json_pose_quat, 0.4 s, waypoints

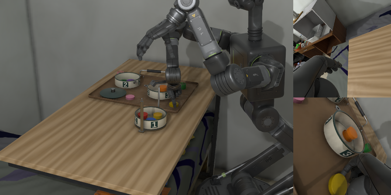R 377 -133 19, -21 0 -98, 0 -100 0, 29, tips 15 16 124, 15 75 125, 7 44 73, -10 40 66, -21 39 59. L 525 319 423, 0 0 -100, -100 0 0, 96, tips 15 12 123, 21 -106 124, 4 -106 125, -13 -107 122, -28 -104 102. Base. Camera 672 1602 832, -8 -91 -41, -100 9 1
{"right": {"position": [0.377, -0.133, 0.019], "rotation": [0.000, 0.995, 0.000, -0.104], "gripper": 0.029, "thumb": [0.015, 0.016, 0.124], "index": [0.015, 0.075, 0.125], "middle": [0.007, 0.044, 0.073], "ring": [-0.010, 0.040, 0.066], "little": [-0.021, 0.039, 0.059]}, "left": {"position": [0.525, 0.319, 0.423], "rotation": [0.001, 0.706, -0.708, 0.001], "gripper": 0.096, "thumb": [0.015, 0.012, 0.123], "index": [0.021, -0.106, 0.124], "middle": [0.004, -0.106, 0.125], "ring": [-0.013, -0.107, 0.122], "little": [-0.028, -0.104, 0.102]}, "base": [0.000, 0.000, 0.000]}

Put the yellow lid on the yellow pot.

{"right": {"position": [0.378, -0.131, 0.031], "gripper": 0.013, "thumb": [0.017, 0.035, 0.121], "index": [0.017, 0.057, 0.122], "middle": [0.007, 0.044, 0.068], "ring": [-0.010, 0.040, 0.060], "little": [-0.020, 0.039, 0.054]}, "left": {"rotation": [0.001, 0.707, -0.707, 0.000]}}
